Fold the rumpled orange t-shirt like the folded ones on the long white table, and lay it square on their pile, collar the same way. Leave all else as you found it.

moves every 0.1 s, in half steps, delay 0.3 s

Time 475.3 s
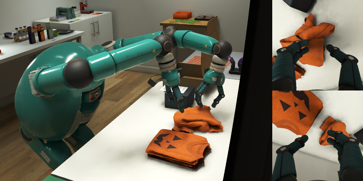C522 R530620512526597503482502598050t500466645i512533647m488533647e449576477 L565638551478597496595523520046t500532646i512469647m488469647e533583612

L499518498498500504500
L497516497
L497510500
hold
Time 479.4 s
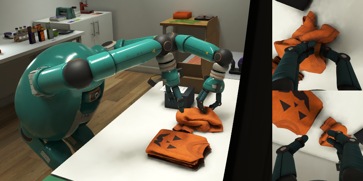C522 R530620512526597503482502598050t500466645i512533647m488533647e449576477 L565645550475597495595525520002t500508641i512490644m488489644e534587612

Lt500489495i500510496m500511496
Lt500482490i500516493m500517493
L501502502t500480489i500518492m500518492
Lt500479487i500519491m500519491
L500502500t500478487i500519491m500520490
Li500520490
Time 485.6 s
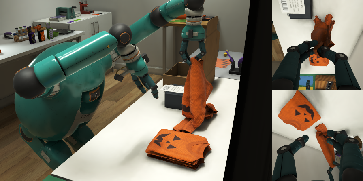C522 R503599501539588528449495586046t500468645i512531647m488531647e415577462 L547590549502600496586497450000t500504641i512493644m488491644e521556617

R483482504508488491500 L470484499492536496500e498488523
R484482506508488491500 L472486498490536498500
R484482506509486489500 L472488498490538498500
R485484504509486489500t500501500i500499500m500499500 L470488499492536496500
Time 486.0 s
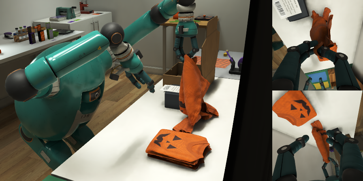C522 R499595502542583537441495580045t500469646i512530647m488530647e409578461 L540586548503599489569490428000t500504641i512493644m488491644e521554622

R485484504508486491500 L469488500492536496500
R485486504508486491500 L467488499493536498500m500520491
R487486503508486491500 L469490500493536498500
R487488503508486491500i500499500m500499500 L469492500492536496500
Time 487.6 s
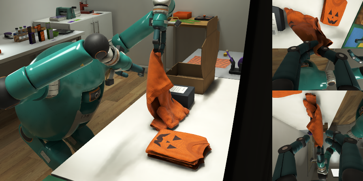C522 R489585506540557571413500549040t500471646i512528647m488528647e398582459 L513580548489594468469466411000t500504641i512494644m488492645e525557634

hold
hold
hold
hold
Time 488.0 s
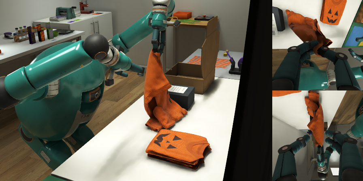C522 R489585506540557571413500549040t500471646i512528647m488528647e398583459 L513580548489594468469466411000t500504641i512494644m488492645e525557634

hold
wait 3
R482500473498504507500 L493500495503504497500
R464500444496510517500 L485502489505508496500
R457498434494512518500 L481502484506508495500
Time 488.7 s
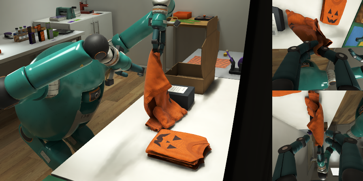C522 R489585506540557571413500549040t500471646i512528647m488528647e398583459 L513580548489594468469466411000t500504641i512494644m488492645e525557634

R461498439494512518500 L480504486506506495500
R462498443496512519500 L477506485506506495500
R463500447496512519500 L473508484507508496500
R466500450494512518500 L469512482507510496500
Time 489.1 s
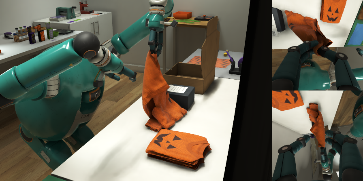C522 R481585493538565566418491556040t500471646i512528647m488528647e393582460 L509580545491596472464471412000t500504641i512494644m488492645e523555629

R468500453494512518500 L466516479506512495500
R472498461494512518500 L459520477506514495500
R476498465494512518500 L454526473509514495500
R477500470494512515500 L450532472509514495500
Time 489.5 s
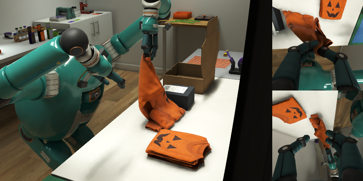C522 R473585482535572560425482564040t500471646i512528647m488528647e391582460 L502583541492597478456477413000t500504641i512494644m488492645e521554622

R478504471495510512500 L449536470506514495500e480496457
R479506476496508511500 L448538473506514495500
R479510476495510510500 L448538473506514495500
R479514476495510510500 L453542472507512496500
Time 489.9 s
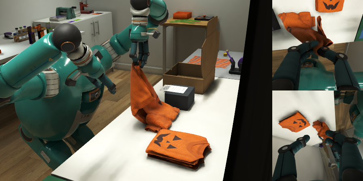C522 R468585474531578554434477571040t500471646i512528647m488528647e390581460 L492590535494599485446484417000t500504641i512494644m488492645e517554612

R481516477495508510500 L457542474507512496500
R482518479495508510500 L460542474507514496500e486526449
R480520480495510510500 L461544475505514496500e490532451
R483524483496510511500 L464548476503514497500
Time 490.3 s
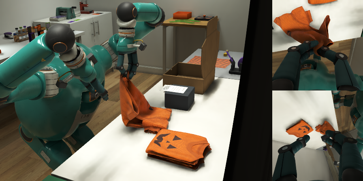C522 R463588469529582549441475577040t500471646i512528647m488528647e388581461 L481599529497600491438491422000t500504641i512494644m488492645e512555601

R484526484496510511500 L465548477504514499500
R486528486495510510500 L468552477504512499500
R487528488496510508500 L469554479505512496500
R487530490496508508500 L472552482506514498500
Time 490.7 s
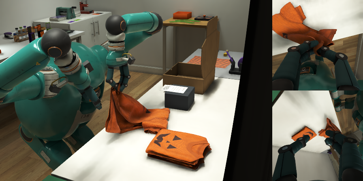C522 R459593465526586544449473582040t500471646i512528647m488528647e385582461 L473610524498600496429496429000t500504641i512494644m488492645e509562591

R489532493495508510500 L476550484504514499500
R492534496495510510500 L481550487502510499500
R494532500495510510500 L484550490
R496520501 L487548490500504500500
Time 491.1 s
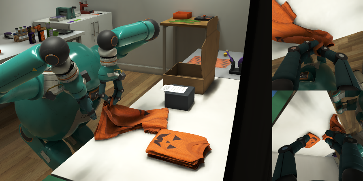C522 R457600462523589540457473586040t500471646i512528647m488528647e381582462 L467621520500600500423500437000t500504641i512494644m488492645e506567583

L487546490
L489546493500502500500
L490548495498504501500
L493548495500504500500e498516491
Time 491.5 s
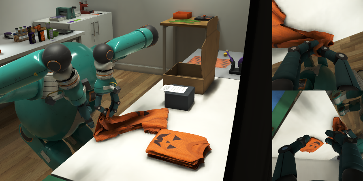C522 R456605462521591537462473588040t500471646i512528647m488528647e379583462 L463632517500600500421500439000t500504641i512494644m488492645e505572579

L495544497500504500500e498516491
L496524498
hold
hold
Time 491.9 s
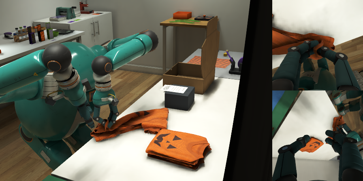C522 R456605462521591537462473588040t500471646i512528647m488528647e379583462 L462642516500600500419500442000t500504641i512494644m488492645e504577577

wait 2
Lt500484492i500513494m500516493
Lt500490495i500509496m500512495
Lt500492496i500507497m500510496
Lt500499499i500502499m500505498
Lt500507503i500495502m500498501
Lt500510504i500493502m500495501
Lt500510503i500492502m500495501
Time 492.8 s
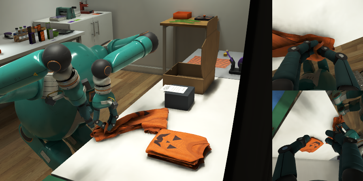C522 R456605462521591537462473588040t500471646i512528647m488528647e379583462 L462643516500600500419500442000t500505642i512494645m488491645e505577577

Lt500506502i500496501
Lt500504500i500496500m500496500
Lm500497500
hold
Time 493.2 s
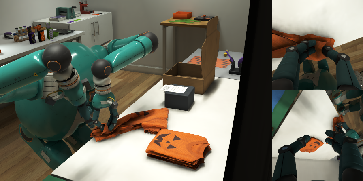C522 R456605462521591537462473588040t500471646i512528647m488528647e379583462 L462643516500600500419500442011t500515646i512487647m488487646e505577577

hold
Ri500501500m500501500 Lt500503500i500497500m500497500
Li500497500
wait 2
L500498500t500503500i500497500m500497500
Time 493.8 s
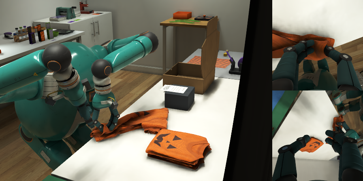C522 R456605462521591537462473588041t500471646i512529647m488529647e379583462 L462643516500600500419500442020t500519645i512482646m488482646e505577577

Li500497500
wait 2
Rt500499500 Lt500503500i500497500m500496500
Li500497500
L500498500
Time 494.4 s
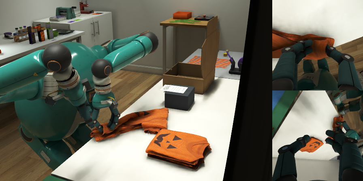C522 R456605462521591537462473588041t500471646i512529647m488529647e379583462 L462643516500600500419500442027t500522645i512479647m488479646e504577577

Lm500499500
Lt500503500i500497500m500497500
Lt500503500i500497500
hold
hold
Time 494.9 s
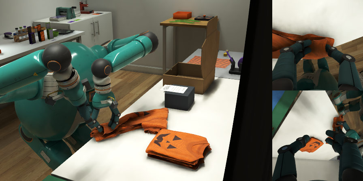C522 R456605462521591537462473588042t500470646i512529647m488529647e379583462 L462643516500600500419500442036t500527645i512474647m488474646e504577577

L502494499t500501500i500499500m500499500
L500484497
L497470497t500501500i500499500m500499500
L496458495
L496448493t500501500i500499500m500499500
L496444493
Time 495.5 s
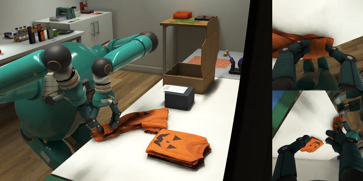C522 R456605462521591537462473588042t500470646i512529647m488529647e379583462 L462640516500600500419500442038t500528645i512473647m488473646e504576577

Ri500501500m500501500 L496448495t500501500i500499500m500499500
L496456495t500501500i500499500m500499500
L502464499500502500500
L504472505500506500500
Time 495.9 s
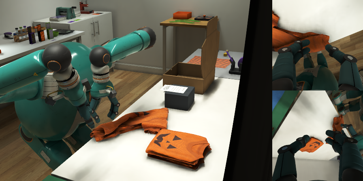C522 R456605462521591537462473588042t500470646i512529647m488529647e379583462 L461629515500600500419500442040t500529645i512472647m488472646e501571578

L512478514500508500500
L518480521500510500500
R501500502498496501500 L525480529500512500500
R503500503496488501500 L529480538502512499500
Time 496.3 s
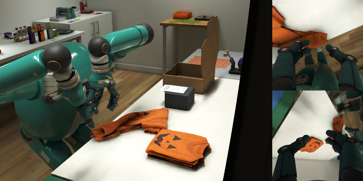C522 R456605462521591537462473588043t500470646i512530647m488530647e379583462 L461621515500600500417500444042t500530645i512471647m488471646e501568579

R508502506494482502500 L535480544502510499500
R512504511494480502500 L540482550500510500500e540488547
R514506517494480502500 L545482556501510502500e544488555
R517506523493480501500 L547482559501510502500
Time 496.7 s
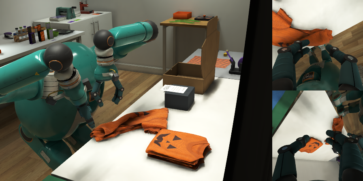C522 R456605463518592536456474586043t500470646i512530647m488530647e382583462 L467617522500600500413500452042t500530645i512471647m488471646e508566586

R522508526493480501500 L550484562500510500500
R526510531494480502500 L554486567500510500500
R530512535494480502500e533496496 L555484569502510499500
R532514538491482502500 L557486570503510500500
